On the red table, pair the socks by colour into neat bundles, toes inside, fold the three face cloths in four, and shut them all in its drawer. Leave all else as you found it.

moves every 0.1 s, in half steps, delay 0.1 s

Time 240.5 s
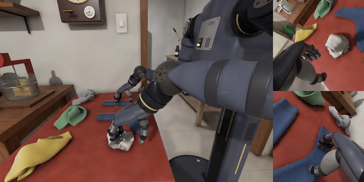C520 R478584430500600505401500512059t515511624i521586626m504585625r488583621l473581610e569561462 L496565329500600499592499461046t515483624i521422626m504422625r488423621l472421609e568508258

R498468498498500500500t501517498i500491499m500495499l499500499e481494511 L520500545500528500500t500501500i500501500m500501500
R496472496496500500500t500496500i500498500m500498500r500501500l500502500 L521502547500528500500t500497500i500503500m500502500r500504500l500504500
R494480494l500502500 L516502545500526500500t500498500i500503500m500503500
R487486489498498500500t499491501i500501500m500498500r500499500l500499500 L514502543500524500500i500504500m500505500r500503500l500502500
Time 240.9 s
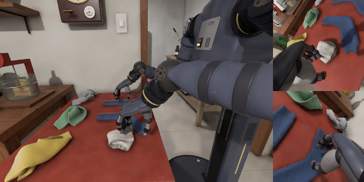C520 R477578429500600503401500512050t515516624i521580626m504581625r488582621l472584610e566560463 L500565339500600499583499444038t515479624i521427626m504425625r488427621l472425609e566511260

R481488479498496500500i500499500m500498500 L512504545500524500500m500501500
R474492467498494500500t500502500i500499500m501500500r500496500l500496500e464492492 L512508545500524500500t500493499i500504499m500501499r500502500l500502500
R466492460498494500500t500507500i500497500m500499500e450486501 L511510545502522500500t500499500i500501500m500501500
R461492454498494500500t500503500i500497500m500497500r500497500e445484491 L511512545502522500500t500496500i500503500m500503500r500501500
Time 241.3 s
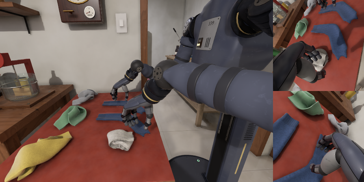C520 R472576423500600502400500508049t515516624i521579625m504580625r488578621l472580609e558558462 L502567349500600499572500430030t515475624i521431625m504428625r488429621l472427609e561516263

R457494448498492500500t500504500i500495500m500495500r500496500l500497500e443480489 L510512543500522500500t500501501i500500501
R455494442498492500500t500504500i500495500m500495500r500495500l500496500e436472496 L510514540500520500500t500498500i500502500m499500500r500501500l500501500
R455494442498492500500i500495500m500495500e430466502 L508516536500518500500t500493499i500505499m500502500
R455496444498494500500t500504500i500495500m500495500r500496500l500496500e435468492 L508518534500514500500t499500500i500500499m500501500
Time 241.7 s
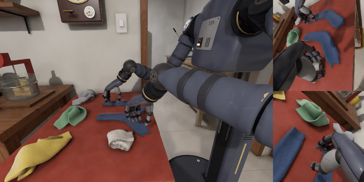C520 R462575411500600501400500502038t515521624i521573625m504574625r488574621l472576609e544553461 L504570357500600499560500420027t515473624i521433625m504430625r488430621l472428609e557521267

R457496446498494500500t500501500i500499500m499500500l500496500e441468485 L506518530500512500500t500502500i500499500
R459498446t500506499i500497499m500499500r500497500l500496500e449470479 L505520522500508500500t500504501
R463500452t500502500i500498500m500497500e460476470 L505520516
R465510454t500503500m500499500r500498500 L505524512500502500500
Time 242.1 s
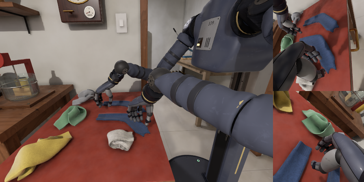C520 R453575400501600500400501500030t515525624i521570625m504572625r488570621l472572609e533546456 L506574362500600499556499417029t515475624i521432625m504431625r488431621l472428609e555525271

R470524458t500507499i500495500m500498500 L502528508
R478534467t500501500i500499500 L502534504e502508504
R489538485t500506498i500497499m500497499 L502536502
R498534496t500496501i500502500m500498500 L500532502
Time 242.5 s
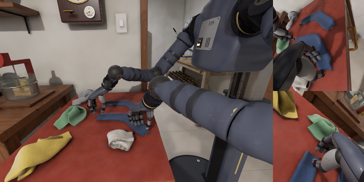C520 R448581393501600500400501500025t515529624i521567625m504570625r488569621l472572610e531545449 L506581363500600499555499416029t515475625i521432625m504431625r488431621l472428609e555527272

R502526502 L500526502
R502514502 L500514500
R500506500
hold
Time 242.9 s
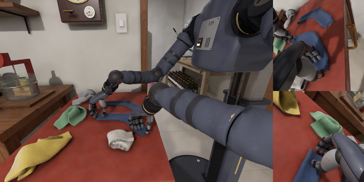C520 R449585393501600500400501500028t515525625i521568625m504568625r488569621l472572610e532546449 L506584363500600499555499416029t515475625i521432625m504431625r488431621l472428609e556528273

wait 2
R500500502 L500502502
R500504502 L500504502
R500506500 L500506500
R500506500 L502506500
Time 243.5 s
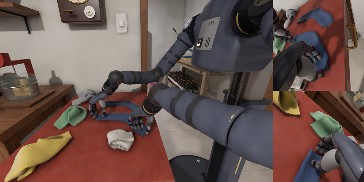C520 R448586394500600500400500500028t515525625i521568625m504568625r488569621l472572610e532546449 L506585363500600499555499416029t515475625i521432625m504431625r488431621l472428609e556528273

R500506500 L502506500
R502508500 L500506500
L500508500
R500508500
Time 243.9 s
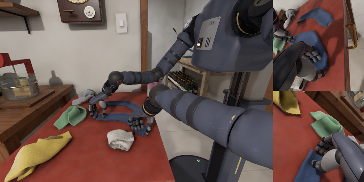C520 R448586393500600500400500500028t515525624i521568625m504568625r488569621l472572610e532546449 L506586363499600499555500416028t515475625i521432625m504431625r488431621l472428609e556529273

L500506498500500498500
R500508502 Li501498501m500500501
hold
L500508498
hold
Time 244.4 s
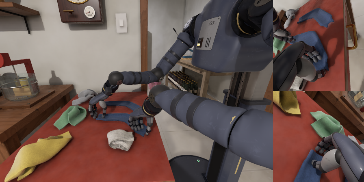C520 R449586393500600500400500500028t515526624i521568625m504568625r488569621l472572610e532546449 L506586364499600500555501416028t515475625i521432626m504432626r488431621l472428609e556529273

Lm500499501
L502506498i500497501
Li500497500
Rt501499500 Li500497500m500499500
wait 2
L500508498500500500500
R500510502 L500508498502500502500
Rt501501500r500495500l500494500 L500506498504500502500t500497499i500499500m499500500r500506500l500506500
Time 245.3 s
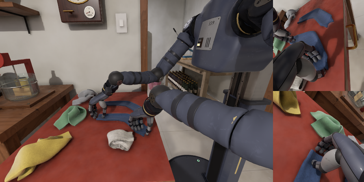C520 R448586393500600500400500500028t515525624i521568625m504568625r488569621l472572610e532546449 L506586363498600501555502416029t515475625i521431625m504431625r488431621l472428609e557528272

R502508502t501506499i500498500m500499500 L498506500504500502500t501492499i500503500m500502500
R504508502t500499500i500501500m500501500 L498506502504500502500t501488497i500505499m500503499
R504508502t500504500i500498500m500499500r500498500 L496506504t501485497i500507499m501503499
R504508502t500501501i500497500m500497500 L496506504t501491498i500504499m500503499r500501500l501501500
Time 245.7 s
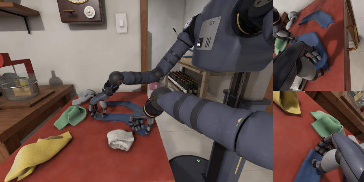C520 R449586393500600500400500500026t515528624i521568625m504568625r488564621l472566610e532547449 L506586364497600504555505416015t516465622i521435625m504434624r488436621l472434609e558528272

R506508502t500502501i500496500m500495500 L496504502t501493498i500504499m500502500l501501500
Rt500503500i500496500m500495500r500498500l500498500 L496506502i500504499m500503500r500502500l500502500
R504508502t500499500i500501500m500501500r500497500l500497500 Lt500496499l500502500
R504508502t501505499i500497500m500499500r500496500l500496500 L496506502r500502500l500502500
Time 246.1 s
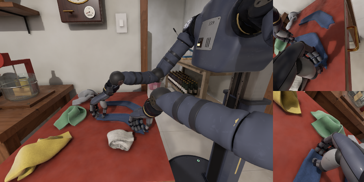C520 R450586393500600500400500500018t515531624i521564625m504563625r488562621l472564610e533547449 L505586365497600504555505416005t516458621i521439624m504438624r488438621l472436609e557529273

R506508502t501510497i500495498m500498499 Lt500498500i500502500m500501500r500502500l500502500
Rt501513497i500493498m500496499 L498506502t500498500i500502500m500501500r500502500l500502500
R504508500i500495498 L498506502
R502506500l500499500 L496506502t500498499i500502500r500502500l500502500
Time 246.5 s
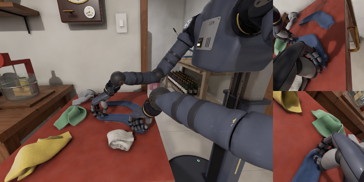C520 R451587393500600500400500500003t516542621i521558623m504561624r488559621l472561610e533547449 L505586366497600504555505416001t516457621i521442623m504440623r488440621l472438609e557530273

Ri500498500m500498500r500498500l500498500 Lt500497499m500501501
R502506502t500503499i500497500m500498500
Rm500498500 L500508498i500501500l500501500
R502508500t500503499i500496499m500498500r500498500l501498500 L500508498t500496499r500501500
Rt501504499 Li500502500l500501500
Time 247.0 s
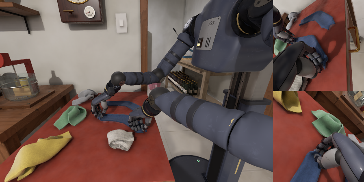C520 R451586393500600499400500500000t516543621i521558624m504559624r488557621l472559610e534548450 L505586366496600504555506416000t516457621i521443623m504442623r488442621l472440609e557530274

L500506498
Ri500496499m500499500 Lm500500501r500501500
R502510500r500499500l500499500 L500508498t500495499l500501500
Ri499495499m500498500 Lm500501500r500501500
R502508500t500504499 Li500503500r500501500
Lt501495498m500501500r500502500l500501500
Rt501505498i500494498r500499500l500499500 Lt501494498
Rt501506498m500498499 L500508498i499503499m500502500l500502500
hold
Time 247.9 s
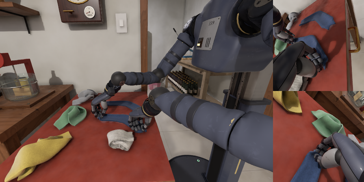C520 R451586393500600499400500500000t516544622i521558624m504557624r488554621l473556610e534548450 L504586366497600504555506416000t515457622i521444624m504444624r488445621l472443609e557530274

Li499504499r500501500
Li500504499
hold
R500508500 L500506498t501493497
R500502502 L500502498
R502494502 L500494498
R500484500r500499500 L500484498
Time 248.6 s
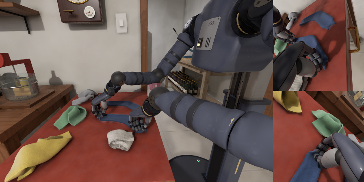C520 R451586394500600500400500500000t516544622i521558624m504556624r488554621l473556610e534548450 L505586366497600504555505416000t515456622i521443624m504444624r488446621l472444609e556530274

R500474500 L500476500
R500470500 L500472500t501494498
R500476500 L500476500
R500484500 L500484500
